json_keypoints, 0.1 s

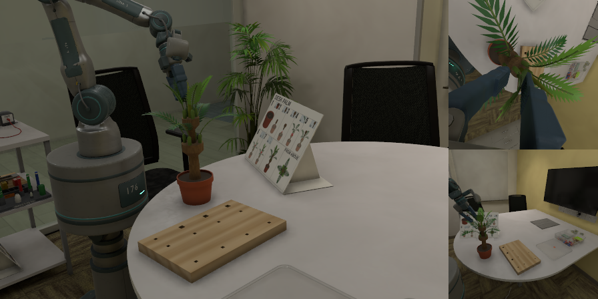R 375 52 361, 43 -22 -88, 74 -46 48, 26. Base. Camera 1189 -1202 652, -45 84 -31, 89 46 -5
{"arm": {"points": [323.7, 78.9, 466.1, 358.1, 63.0, 349.9, 392.3, 41.7, 372.1]}, "base": [0.0, 0.0, 0.000]}

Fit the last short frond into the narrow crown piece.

{"arm": {"points": [317.1, 82.5, 481.6, 351.7, 66.7, 365.5, 385.9, 45.4, 387.7]}, "base": [-0.1, 0.0, 0.000]}
